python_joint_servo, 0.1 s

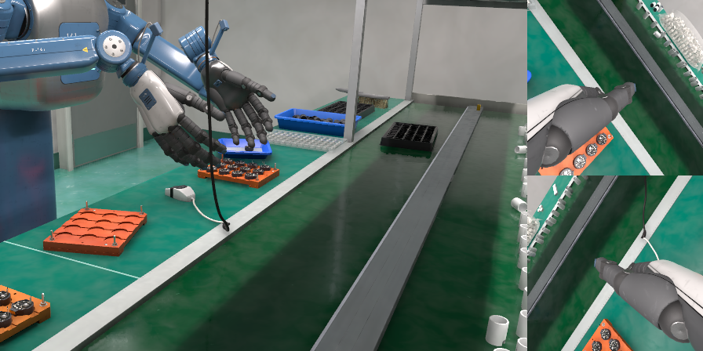R joints 62 66 -63 119 59 -54 142, 765 -234 925, 42 82 -39, 53 -57 -63, 24, tips 98 125 123, 43 165 166, 8 176 176, -27 165 169, -61 140 145. L joints 57 19 -58 111 27 -85 152, 778 -118 930, 43 -80 -41, -56 -60 57, 25, tips 97 -124 123, 43 -165 166, 8 -176 176, -27 -165 168, -61 -140 145. Torso joints 239. Camera 1416 -1419 1196, -37 88 -28, 91 40 5
right.servo_j([1.077, 1.150, -1.098, 2.078, 1.022, -0.945, 2.481])
right.gripper.move(0.024)
right.move_thumb(0.098, 0.125, 0.123)
right.move_index(0.043, 0.165, 0.166)
right.move_middle(0.008, 0.176, 0.176)
right.move_ring(-0.027, 0.165, 0.169)
right.move_little(-0.061, 0.140, 0.145)
left.servo_j([0.989, 0.329, -1.005, 1.932, 0.478, -1.492, 2.659])
left.gripper.move(0.025)
left.move_thumb(0.097, -0.124, 0.123)
left.move_index(0.043, -0.165, 0.166)
left.move_middle(0.008, -0.176, 0.176)
left.move_ring(-0.027, -0.165, 0.168)
left.move_little(-0.061, -0.140, 0.145)
torso.move(0.239)

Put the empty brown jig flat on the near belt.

right.servo_j([1.088, 1.243, -1.092, 2.015, 1.252, -0.904, 2.235])
right.move_little(-0.061, 0.139, 0.146)
left.servo_j([1.007, 0.267, -1.033, 1.883, 0.479, -1.470, 2.640])
left.move_thumb(0.097, -0.125, 0.123)
left.move_middle(0.008, -0.177, 0.176)
left.move_little(-0.061, -0.141, 0.145)
torso.move(0.240)
